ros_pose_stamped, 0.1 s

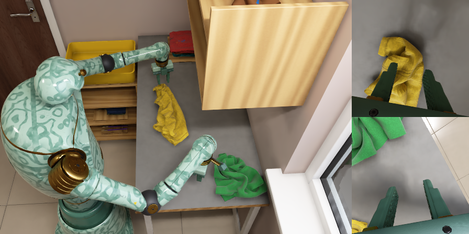R 535 -218 949, -1 0 -100, -55 -83 0, 40. L 547 428 872, 1 -10 -100, 100 -1 1, 40. Base. Camera 239 -844 2193, 18 60 -78, 96 -29 0
right_pose: {position: {x: 0.5348, y: -0.2175, z: 0.9491}, orientation: {x: 0.957, y: -0.290, z: -0.006, w: 0.000}}
right_gripper: {position: 0.0401}
left_pose: {position: {x: 0.5470, y: 0.4283, z: 0.8722}, orientation: {x: 0.711, y: 0.701, z: -0.032, w: 0.037}}
left_gripper: {position: 0.0401}
base: {forward: 0.0000, left: 0.0000, turn_left: 0.000}

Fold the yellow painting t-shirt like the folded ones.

right_pose: {position: {x: 0.5345, y: -0.2177, z: 0.9492}, orientation: {x: 0.957, y: -0.290, z: -0.006, w: 0.000}}
left_pose: {position: {x: 0.5440, y: 0.4306, z: 0.8997}, orientation: {x: 0.730, y: 0.683, z: -0.017, w: 0.020}}
base: {forward: -0.0002, left: 0.0000, turn_left: 0.000}
